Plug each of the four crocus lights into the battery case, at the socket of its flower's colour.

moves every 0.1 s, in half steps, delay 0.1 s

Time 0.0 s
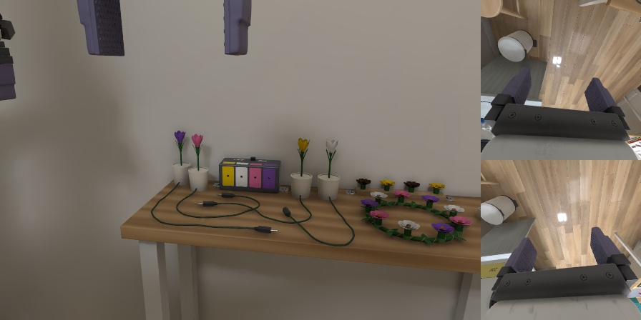C516 R488497319500600500598500482094e507447240 L403511377500600500598500482094e322475381

hold
B504500500
B515500500
B529500500
B543500500
B554500501
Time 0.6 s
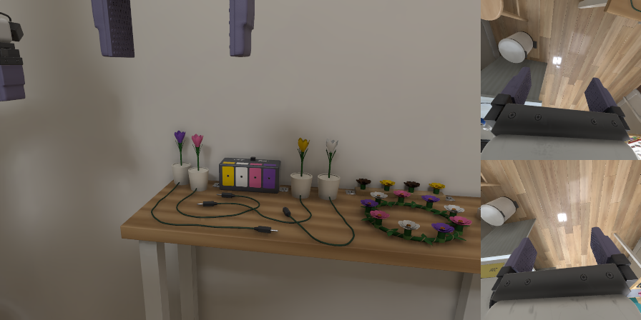C516 R490497329500600500598500482094e509447250 L405511386500600500598500482094e324475391

B561499501
B563499501
B561500500
B556500500
B547499500
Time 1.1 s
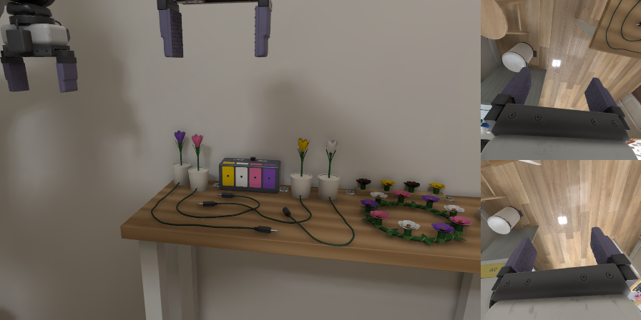C516 R496497361500600500598500482094e515447281 L411511418500600500598500482094e330475421

B534500501
B519500500
hold
hold
hold
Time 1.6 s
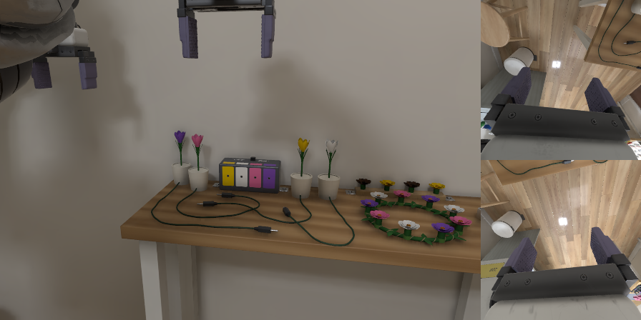C516 R498497370500600500598500482094e517447290 L413511427500600500598500482094e332475431

hold
hold
hold
hold
hold
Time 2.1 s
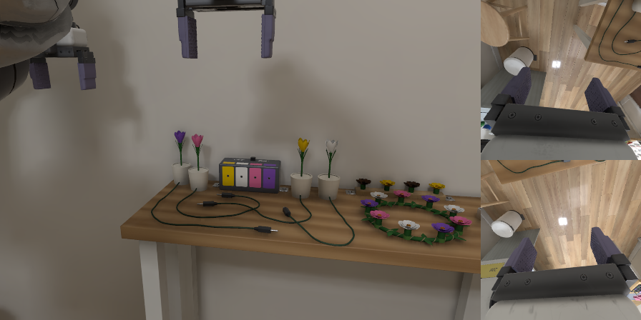C516 R498497369500600500598500482094e517447290 L413511427500600500598500482094e332475431

hold
hold
R500508500e500508500 L500508500e500508500
R500524500e500524500 L500524500e500524500
R500542500e500540500 L500542500e500542500
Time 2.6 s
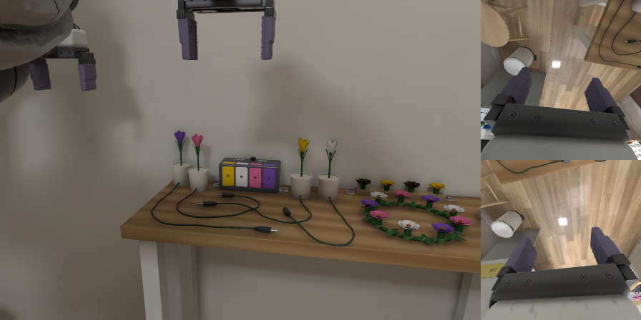C516 R498500370500600500598500482094e517449290 L413514427500600500598500482094e332477431

R500552500e502548501 L500552500e500550500
R500552500e502548501 L500554500e499550502
R500546500e500546500 L500548500e500546500
R500534500e497542498 L500534500e501540498
R500518500 L500516500
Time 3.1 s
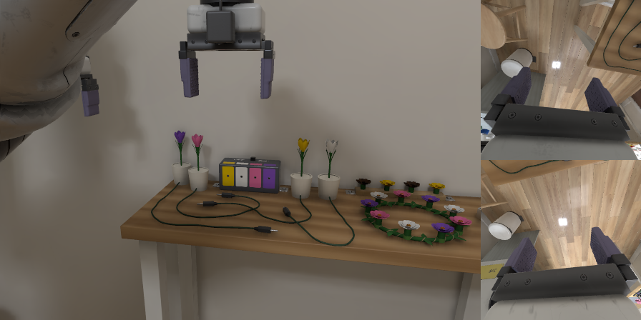C516 R498511370500600500598500482094e517461290 L413525427500600500598500482094e332489431

R500504500
hold
L500502500
hold
R500502500500498500460
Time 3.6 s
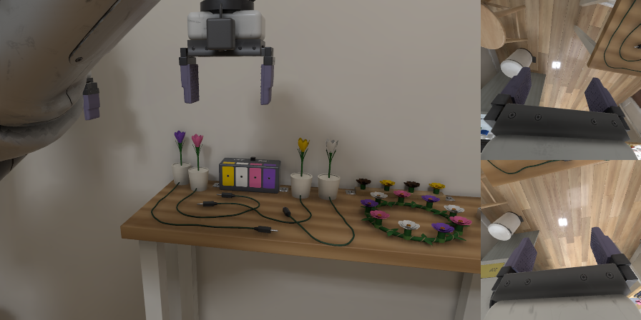C516 R498512370500600500598500482094e517462290 L413526427500600500598500482094e332490431

R501508510500490500460
R499518523499478497460
R496532543500464496500
R495542561500454496460
R495554575500446496460
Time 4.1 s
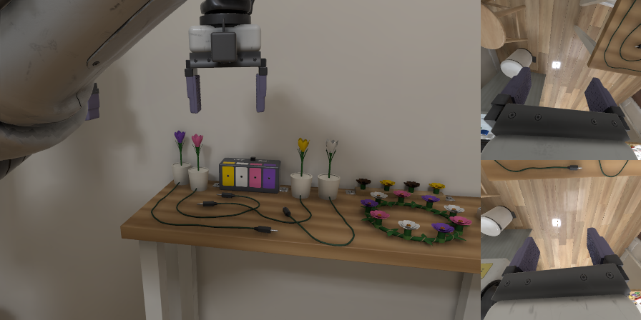C516 R497517378502600500600498506073e522464300 L413526427500600500598500482094e332490431

R496560585502440494460
R495564589503438495460
R494566591503438495467
R494566591504438493500
R493564593506436494500
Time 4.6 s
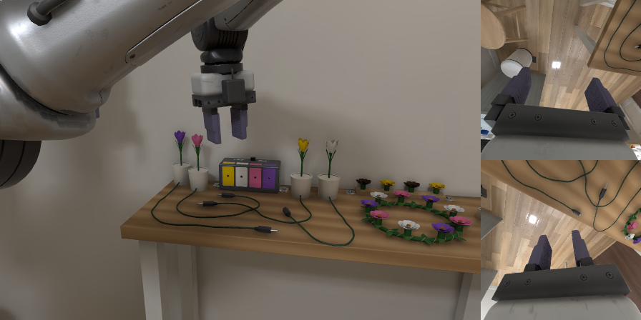C516 R496534400507600504582493556028e523464326 L413526427500600500598500482094e332490431

R496564592505436496500
R497566593507438497500
R499566592507442497500
R500564590507446497500
R503558580507452497500
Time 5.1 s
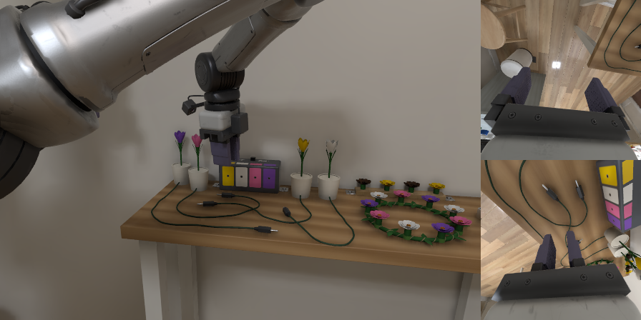C516 R495551423505599511542488590022e520470350 L413526427500600500598500482094e332490431

R507550566506458499500
R508536548506468499500
R505524534503478499500
R503514521503488499500
R502508511
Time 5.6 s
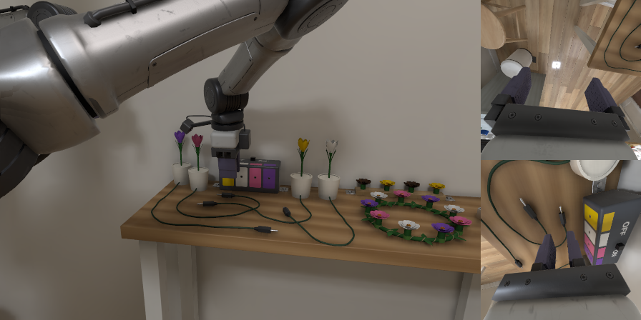C516 R496560435503599515518485597022e519476360 L413526427500600500598500482094e332490431

R501504506
hold
hold
hold
R502514501497500501500
R502530504
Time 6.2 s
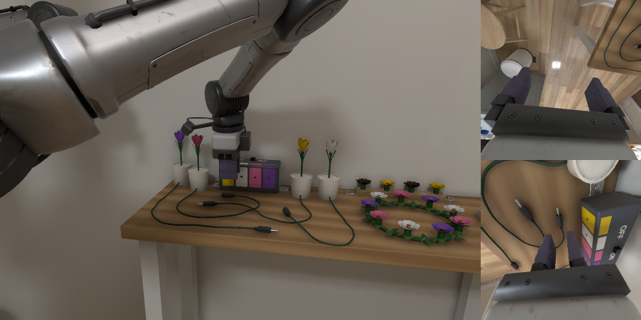C516 R497561436503599515517485597022e518477361 L413526427500600500598500482094e332490431

R501548506496502500500
R500554507494502501500
R501550506494502501500
R501536503
R502522501497500501500
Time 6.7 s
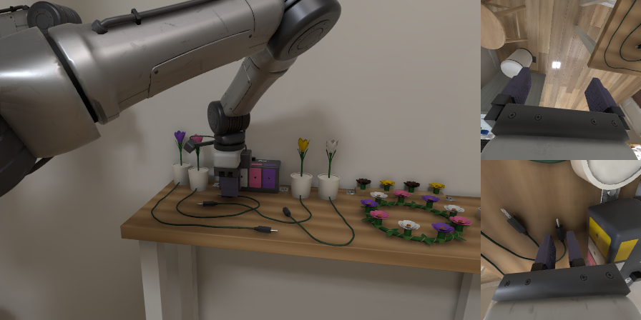C516 R497573437502599511519489598022e517482367 L413526427500600500598500482094e332490431

R502514501
R499506502500500500500
hold
R500500500
hold
R500500500500500500478
hold
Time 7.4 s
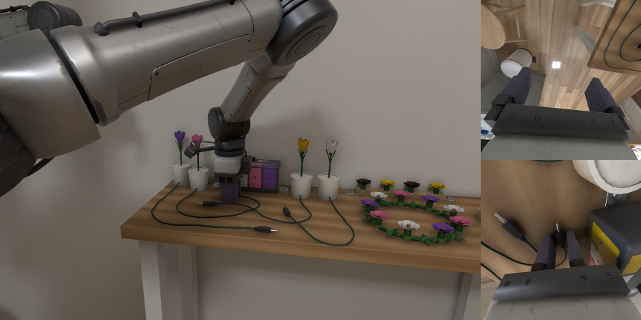C516 R497575437502599510519490598022e517483368 L413526427500600500598500482094e332490431

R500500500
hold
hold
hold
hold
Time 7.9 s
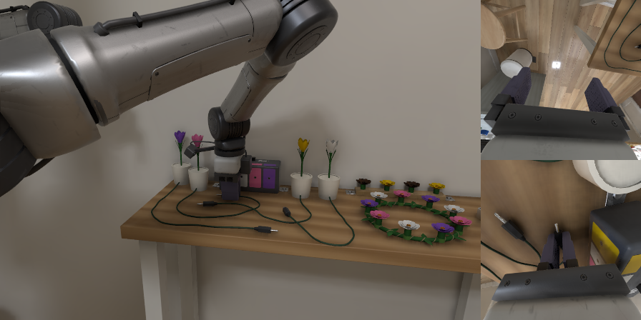C516 R497575437502599510519490598010e517483368 L413526427500600500598500482094e332490431

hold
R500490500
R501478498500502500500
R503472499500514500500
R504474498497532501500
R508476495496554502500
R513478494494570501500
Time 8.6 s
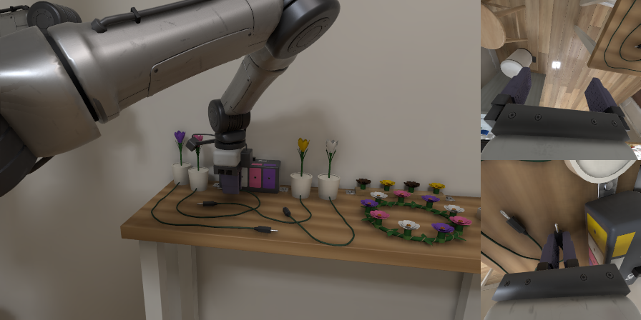C516 R497569437503600509534491594011e516479367 L413526427500600500598500482094e332490431

R520484491494578501500
R523490491495580504500
R524494489497580505500
R524498489497580505500e494486498
R524500492498580503500
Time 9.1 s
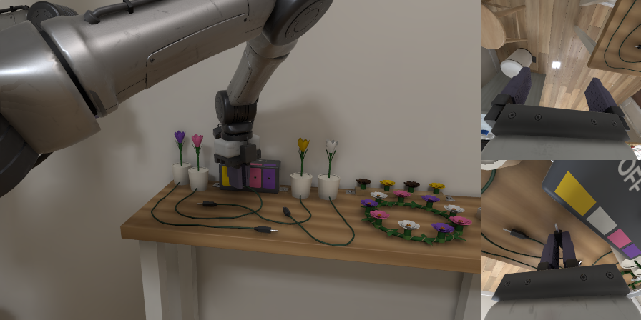C516 R503566435504600502586496550010e515476366 L413526427500600500598500482094e332490431

R525500495500578504500
R524498499500570504500
R521500504500560504500
R513500509501544503500
R505500510501528503500
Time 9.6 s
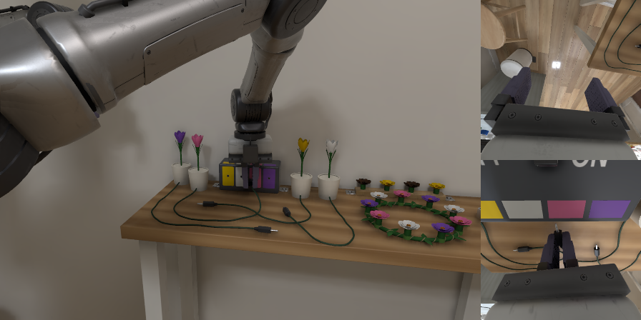C516 R509566434500600500600500490010e514475367 L413526427500600500598500482094e332490431

R502500508500514500500
hold
hold
R500500500500500500500
hold
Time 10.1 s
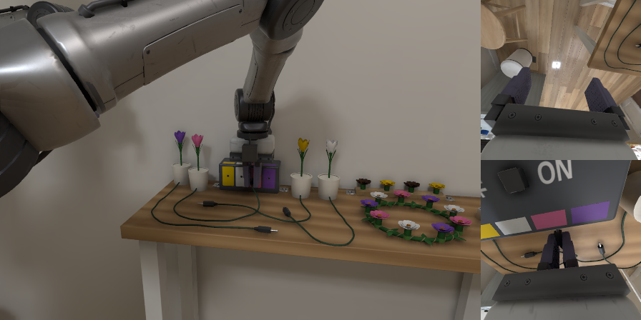C516 R509566435500600500598500481010e513475368 L413526427500600500598500482094e332490431

hold
R502500504
R503500507
R502500508
R501500510
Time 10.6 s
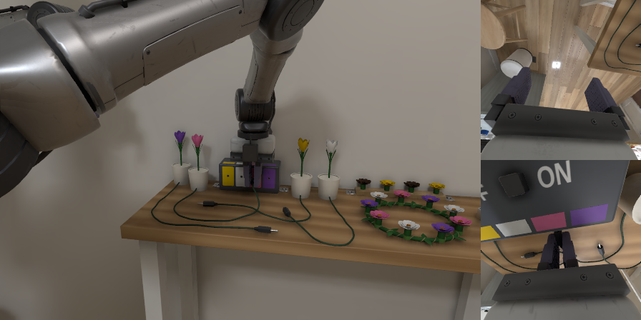C516 R510566436500600500598500481010e513475368 L413526427500600500598500482094e332490431

R501500510
R501500510
R502500508
hold
hold
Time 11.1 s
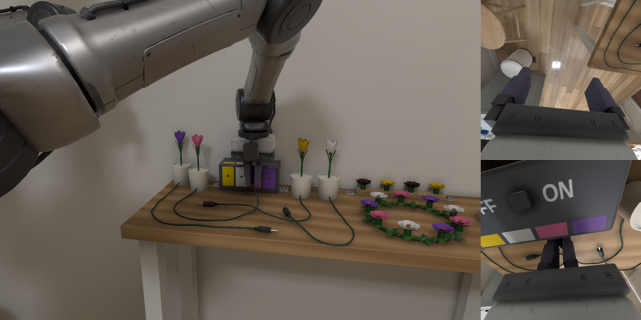C516 R510567438500600500598500481010e513476370 L413526427500600500598500482094e332490431

hold
R501498506
R502498511
R504496517
R503496518
R504496519
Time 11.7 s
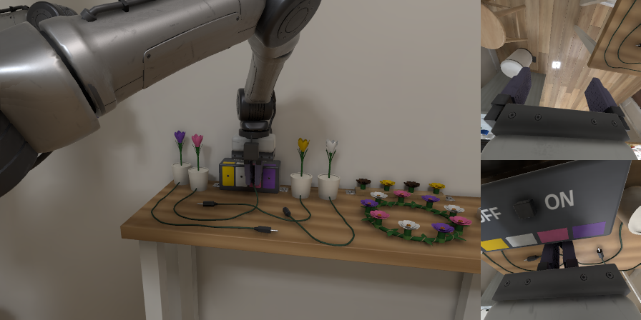C516 R510567440500600499598500481010e512477371 L413526427500600500598500482094e332490431

R504496519
R504496519
hold
hold
hold
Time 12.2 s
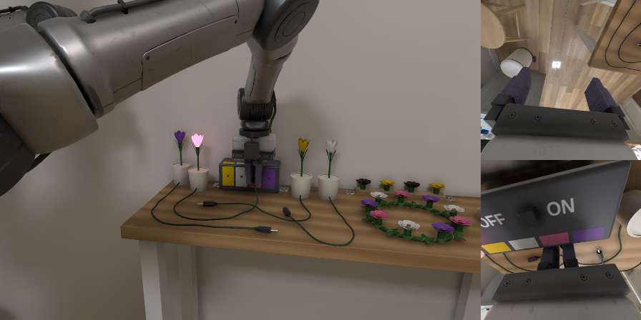C516 R510567441500600499598500481010e512478372 L413526426500600500598500482094e332490431

R503498507
R499500497
R499500497
R499500497
hold
hold
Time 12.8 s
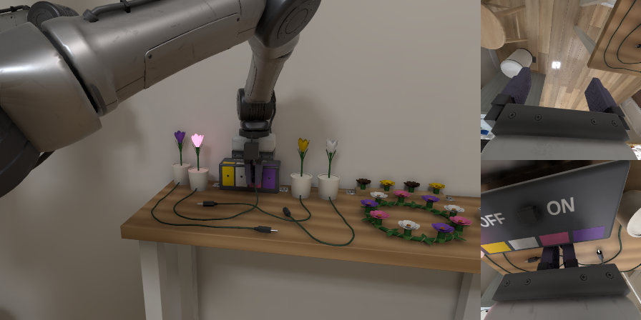C516 R510567441500600500598500481010e512477371 L413526427500600500598500482094e332490431

R499500497499500502512
hold
R499500497500500500500
hold
hold
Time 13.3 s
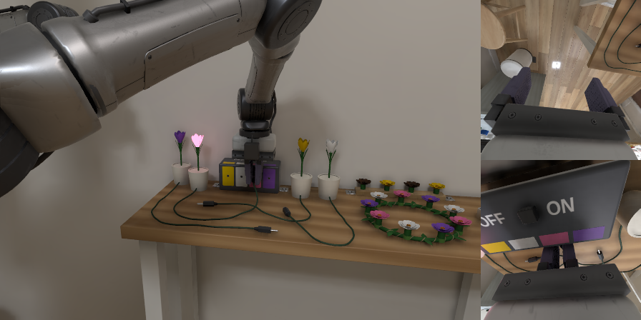C516 R510567440500600500598500481018e512477371 L413526427500600500598500482094e332490431

hold
hold
hold
hold
R499490497
R500480496
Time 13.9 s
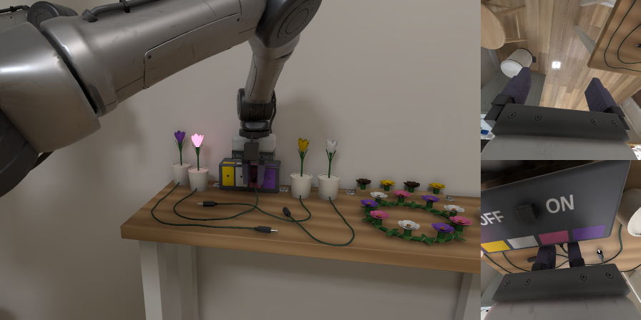C516 R510567440500600500598500481022e512477370 L413526427500600500598500482094e332490431

R503464488500494500500
R510456478500488500500
R524456456500482500500e521472445
R539466432500478500500
R551482416500478500500
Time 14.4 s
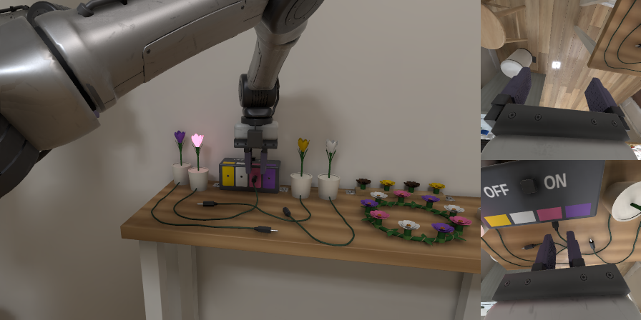C516 R513557433500600500600500490022e517471359 L413526427500600500598500482094e332490431

R557496411500476500500
R552508419497476501500
R542514434497478501500
R527518458498484499500
R514520478500488500500
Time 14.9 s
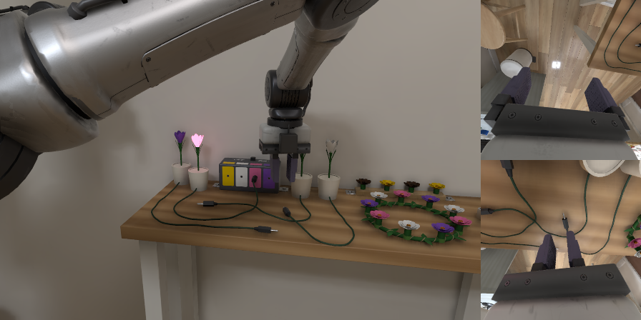C516 R526557414500600500599500511022e527475340 L413526427500600500598500482094e332490431

R505518492500492500500
R501512498
R502506501
hold
R500500500
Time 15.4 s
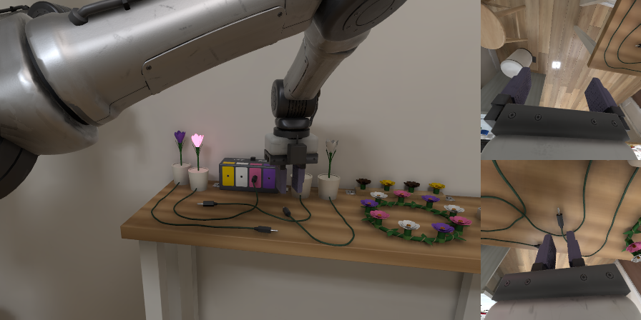C516 R527561412500600500599500515022e527477339 L413526427500600500598500482094e332490431

hold
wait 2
R500514500500502500500
R500530500
R498548499500502500500
R498554499500502500500
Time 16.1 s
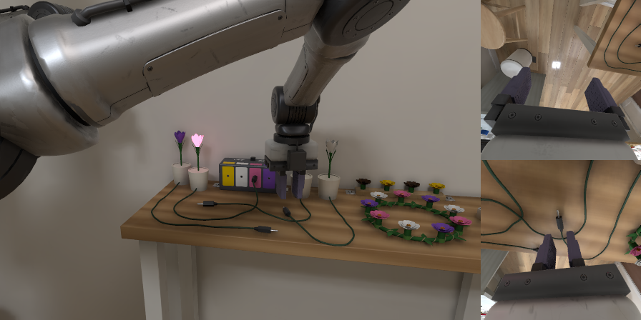C516 R527566412500600500599500514022e528479341 L413526427500600500598500482094e332490431

R498550499500502500500
R500536500500502500500
R502522501500504500500
R502514501
R500506500
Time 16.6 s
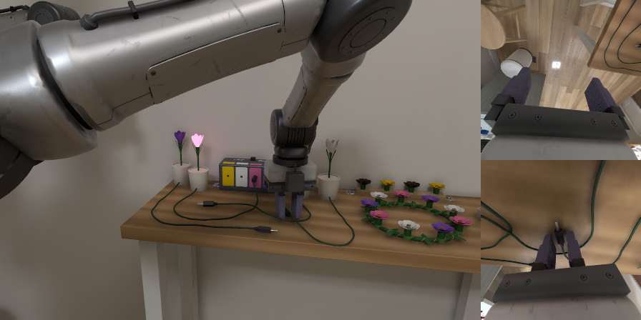C516 R527575412500600500599500512022e528482345 L413526427500600500598500482094e332490431

hold
hold
hold
R500500500500500500478
hold
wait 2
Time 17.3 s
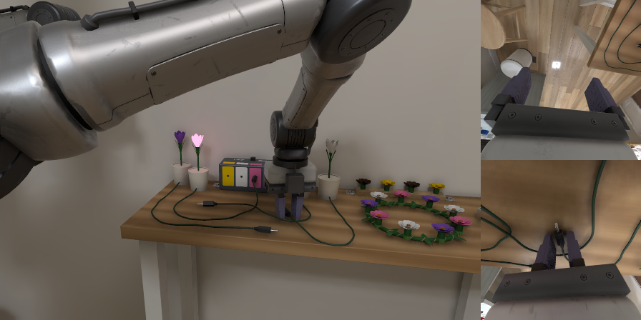C516 R527575412500600500599500512015e528482345 L413526427500600500598500482094e332490431

hold
hold
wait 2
R500486500
R500472500
R498454503501504498500
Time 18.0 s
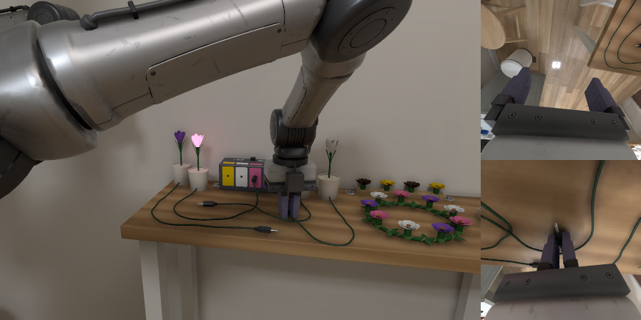C516 R527572412500600500599500512010e528481343 L413526427500600500598500482094e332490431

R493444507500510500500e491470492
R471446527500514500500
R451460547500514500500
R437480562500516500500
R434494567500518500500
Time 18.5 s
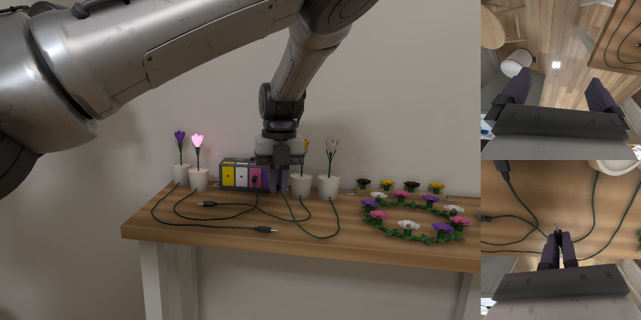C516 R518561420500600500600500501010e522474350 L413526427500600500598500482094e332490431

R432500566500518500500
R433500564502518501500
R443506556502516501500
R456510543500514500500
R471516527500512500500e488516530
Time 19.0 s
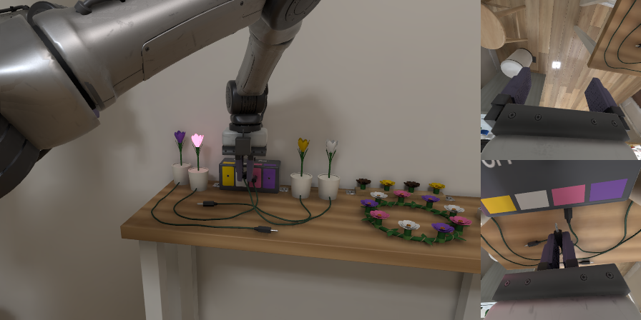C516 R502563436500600500599500484010e513472367 L413526427500600500598500482094e332490431

R486518515502510501500e500520514
R497518505e506518506
R499512502
R500508500500500500500
R500504500
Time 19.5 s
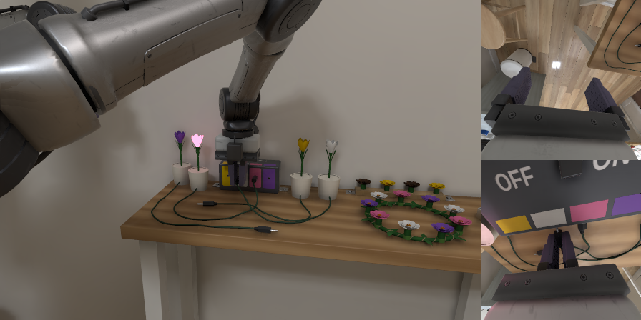C516 R501566437500600500598500481010e513476369 L413526427500600500598500482094e332490431

hold
hold
R502500504
R502500508
R501502510
R501502510
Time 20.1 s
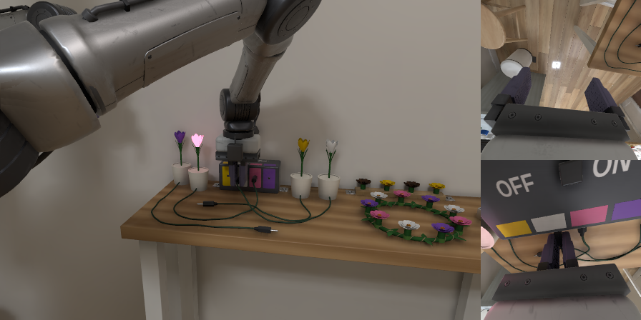C516 R501567438500600500598500481010e512476370 L413526427500600500598500482094e332490431

R502500508
R502498511
hold
hold
hold
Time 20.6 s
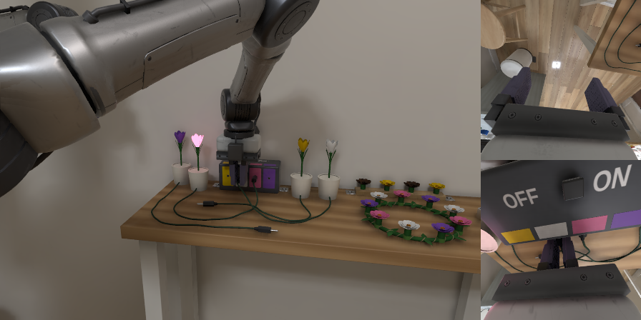C516 R501567440500600500598500481010e512477371 L413526427500600500598500482094e332490431

R502498508
R503498514
R503496518
R503496521
R505496522
R505496525
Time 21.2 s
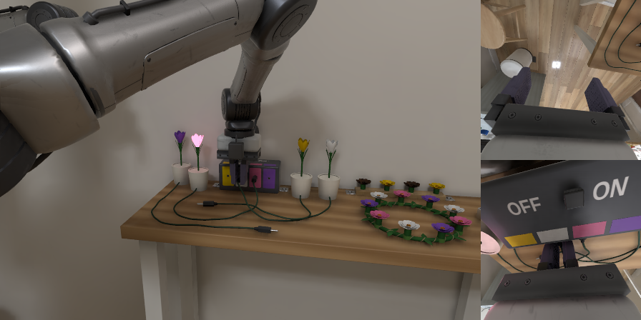C516 R502567441499600498598500481010e511478373 L413526426500600500598500482094e332490431

R505496525
R505496525
hold
R504496519
hold
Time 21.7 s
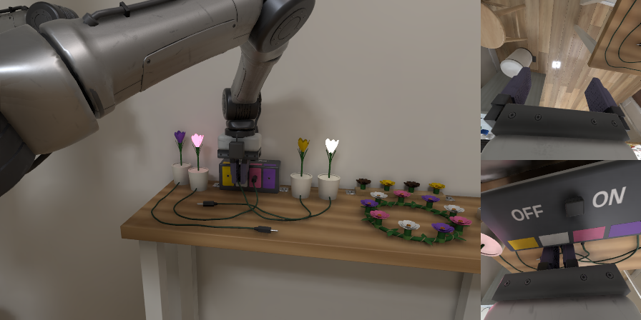C516 R502567442499600498598500481010e511478374 L413526426500600500598500482094e332490431

hold
R502498508
R499500497
hold
hold
hold
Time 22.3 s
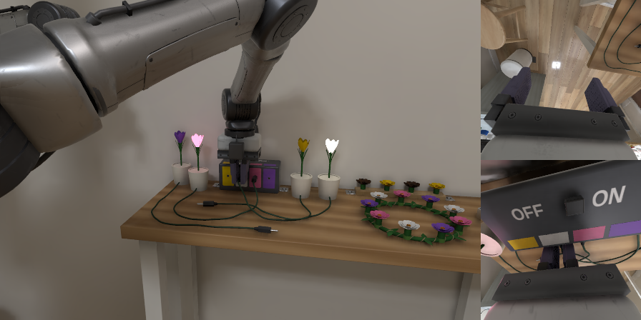C516 R502567442500600500598500481010e511478373 L413526427500600500598500482094e332490431

hold
R499500497500500500512
hold
hold
hold
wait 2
